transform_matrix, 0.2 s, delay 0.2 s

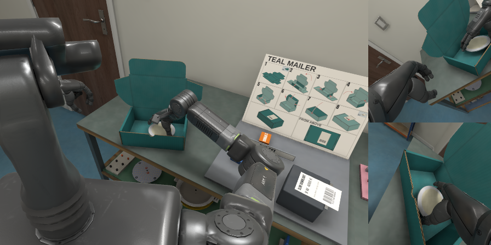R 560 -33 830, -2 -2 -100, 68 73 -3, 96, tips 14 8 127, 25 131 110, 1 127 119, -10 40 66, -21 40 59. L 547 259 953, 16 -8 -98, -89 42 -18, 32, tips 15 -23 125, 24 -70 125, 6 -70 126, -10 -40 66, -21 -39 59. Base. Camera -83 -154 1441, 76 5 -65, 8 -100 3
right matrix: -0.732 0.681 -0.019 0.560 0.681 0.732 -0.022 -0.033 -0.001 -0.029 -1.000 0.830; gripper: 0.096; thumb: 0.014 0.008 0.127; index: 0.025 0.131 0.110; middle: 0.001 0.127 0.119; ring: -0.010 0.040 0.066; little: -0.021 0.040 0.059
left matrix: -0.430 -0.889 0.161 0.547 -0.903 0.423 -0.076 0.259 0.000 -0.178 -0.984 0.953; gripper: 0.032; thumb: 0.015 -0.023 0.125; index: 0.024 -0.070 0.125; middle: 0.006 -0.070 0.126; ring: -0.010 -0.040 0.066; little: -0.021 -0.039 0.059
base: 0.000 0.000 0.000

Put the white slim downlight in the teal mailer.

right matrix: -0.733 0.680 -0.015 0.560 0.680 0.733 -0.020 -0.032 -0.002 -0.025 -1.000 0.855; gripper: 0.091; thumb: 0.022 0.012 0.128; middle: 0.002 0.126 0.121; little: -0.022 0.040 0.058
left matrix: -0.429 -0.888 0.162 0.546 -0.903 0.423 -0.075 0.259 -0.002 -0.179 -0.984 0.953; middle: 0.006 -0.069 0.125
